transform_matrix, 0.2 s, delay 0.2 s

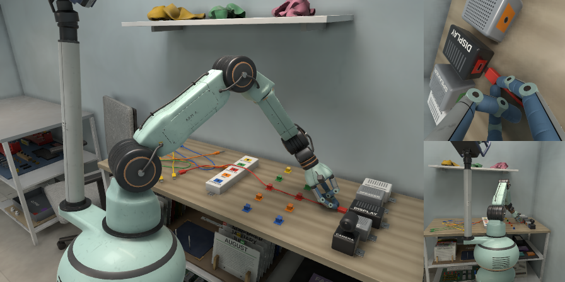R 467 -400 27, 1 -64 -77, -1 77 -64, 17, tips 0 28 103, 9 8 148, -8 6 147. Base. Camera -478 -604 622, 73 57 -37, 60 -80 -3
matrix: -1.000 -0.012 0.011 0.467 -0.016 0.766 -0.643 -0.400 -0.001 -0.643 -0.766 0.027; gripper: 0.017; thumb: 0.000 0.028 0.103; index: 0.009 0.008 0.148; middle: -0.008 0.006 0.147
base: 0.000 0.000 0.000

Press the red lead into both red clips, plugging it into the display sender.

matrix: -1.000 -0.012 0.010 0.466 -0.016 0.766 -0.643 -0.394 0.000 -0.643 -0.766 0.037; gripper: 0.014; thumb: 0.000 0.028 0.102; index: 0.007 0.007 0.147; middle: -0.005 0.005 0.146
